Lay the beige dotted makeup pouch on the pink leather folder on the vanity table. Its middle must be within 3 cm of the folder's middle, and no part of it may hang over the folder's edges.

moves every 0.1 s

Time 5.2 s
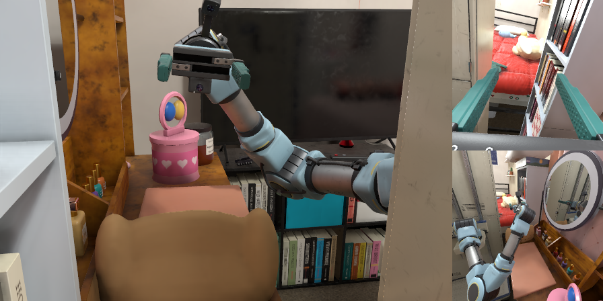C515 R494510362508508401401489491080e537572462

hold
R501500499501500501500
R502503497503500504500
R505507493507499509500e498488502
R508513489512497515500e499479505
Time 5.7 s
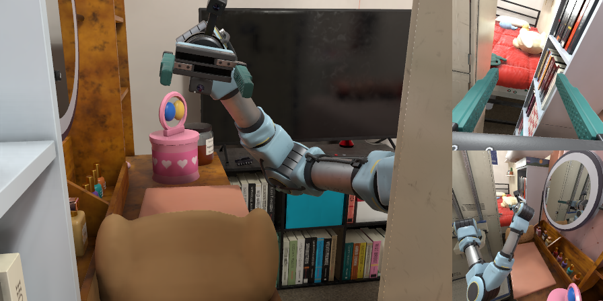C515 R495513360508516402403480489080e537570462

R509519487517496521500e497472505
R510524487521494526500e497465505
R510528489524491530500e496458503
R509531493528488532500e498452503
R507533498531486533500e499449501
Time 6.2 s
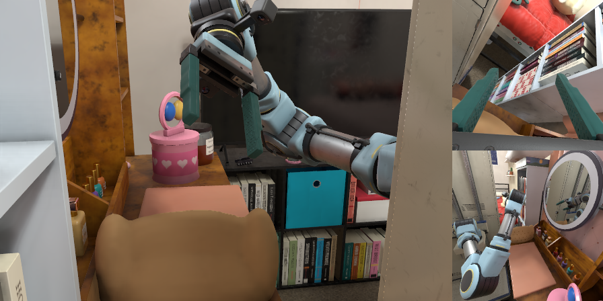C515 R500528355503560420428446457080e536550464

R504531505532483533500e501446498
R501528511533480531500e501447495
R499523515534479528500e501447492
R498517518533480524500e503449490
R497510520531481520500e503454488
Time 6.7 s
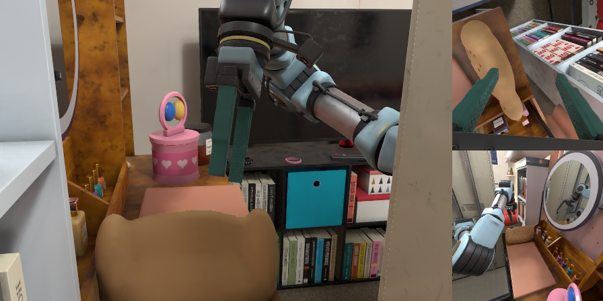C515 R500541362484593467480464409080e536523461

R496505519528482516500e503461488
R496502516525485513500e503466488
R497500513520489510500e503473490
R498499510514492506500e503481493
R499498505508496503500
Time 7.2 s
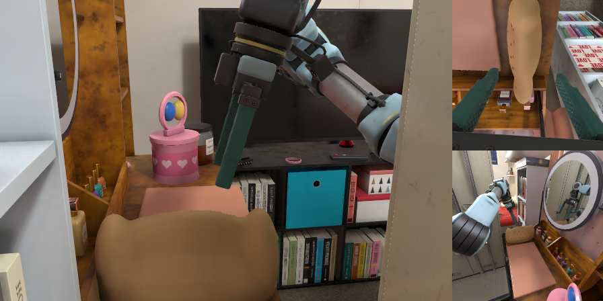C515 R498542370471596496506497400080e538507456

R500499502
hold
hold
R500500500
R498504501500499500500e503501502
R496509501e507499504
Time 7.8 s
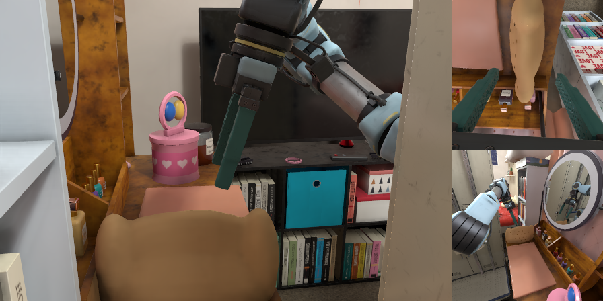C515 R498542370470595498507500400080e538505456

R493518501500498500500e508499504
R489526501e501507504
R486532500500498500500e492516504
R485534499e488519503
R486531499500499501500e490516502
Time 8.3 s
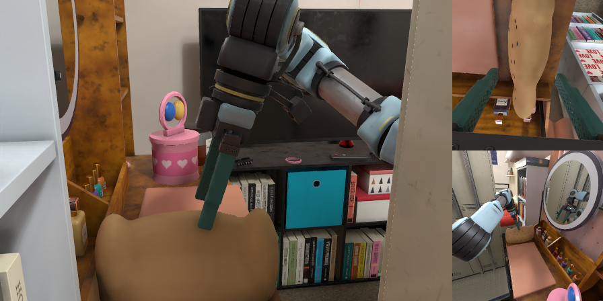C515 R491557371471596497510500401080e537510457

R488526499
R491521499
R493516499
R495511499500500500500
R496507499
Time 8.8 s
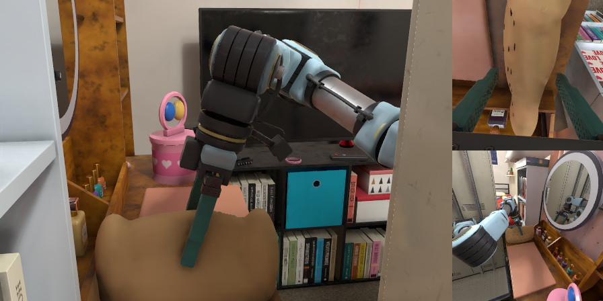C515 R487567371470595497511500401080e533516457

hold
hold
R501499500500500500460
R501499500500500500460
R500499500500500500460
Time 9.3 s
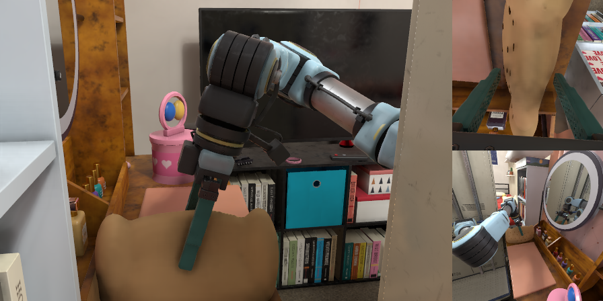C515 R486569370470595497511500401069e533516457

R500499500500500500461
hold
hold
hold
R500500500500500500492
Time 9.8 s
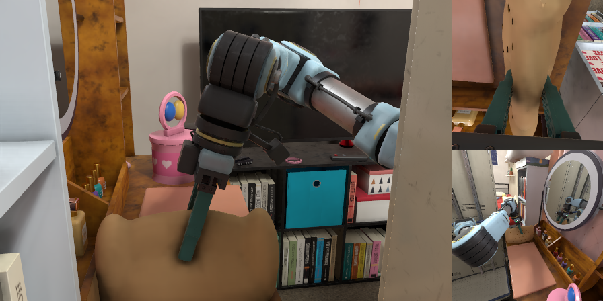C515 R486569370470595497511500401033e533516457

hold
hold
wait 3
R500499500500500500494
hold
hold
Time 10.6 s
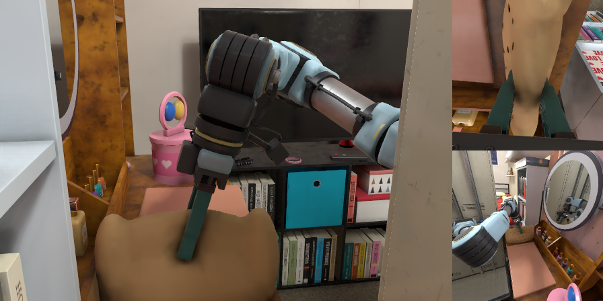C515 R486569370471596497511500401027e533516457

R501500500500500500494
R501499500
R500495500
R500490500
R501485501500500500494
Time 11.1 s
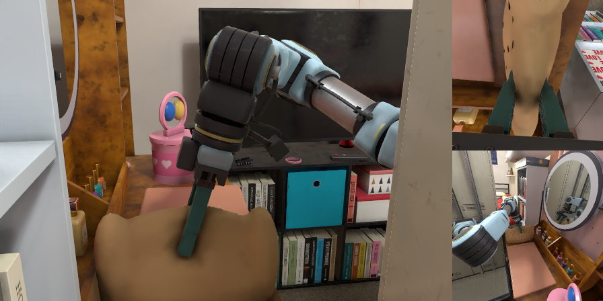C515 R486567371471596497511500401024e534515457

R502481503500503500500
R502479506500507500500
R503481508500510500500
R504483510500511500494
R504486511500510500500
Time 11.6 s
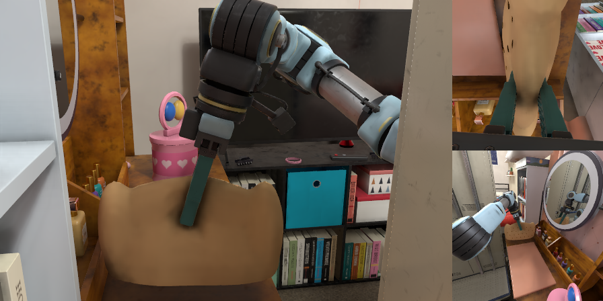C515 R487558373470596500500500400022e538508457

R504490509500508500500
R502495506
R501498502500502500494
hold
hold
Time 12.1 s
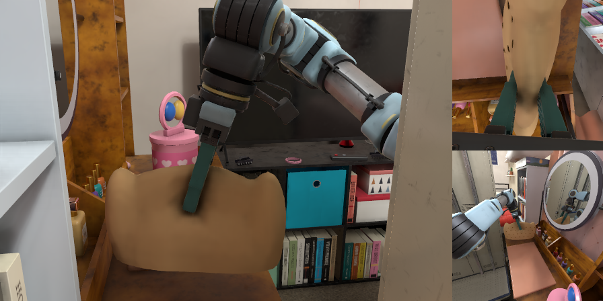C515 R488555377471596503489500401021e541506457

hold
hold
hold
hold
R500498504500502500500
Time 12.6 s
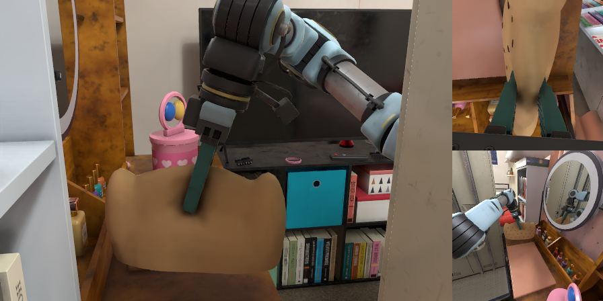C515 R488555377471596503489500401021e541506457

R500497509501506500500e504500502
R499496515501510500500e508498503
R498495520500513501500
R498495524500517501500
R498495527501519500500
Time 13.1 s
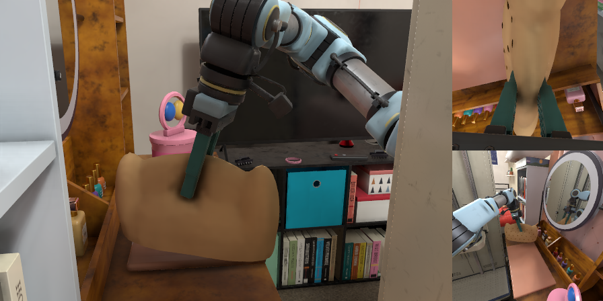C515 R487553387472595510466500406021e547504459

R497495528501519500500
R497495528500519500500
R498496528500519501500
R498497528501519501500
R498497527501519500500
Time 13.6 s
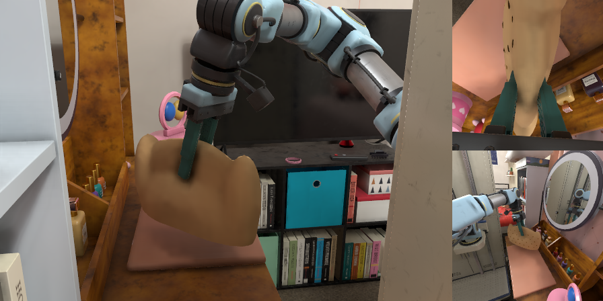C515 R486552402477595520435500424021e556500459

R498497527501519500500
R498498528501519501500e510497501
R498499528501519501500e509497501
R498500527500519500500
R498501527500519500500
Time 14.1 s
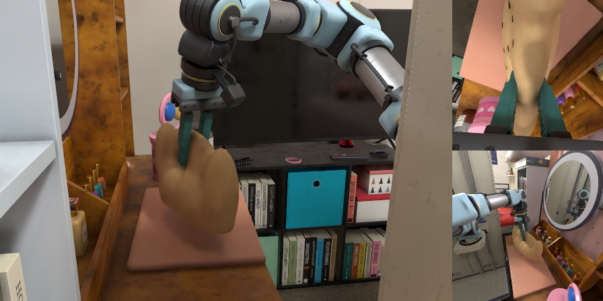C515 R485552417485595528413500452021e561497459

R499503527501518500500
R499505525501518501500
R499508522501517501500
R499510518500516500500
R499511514500514500500
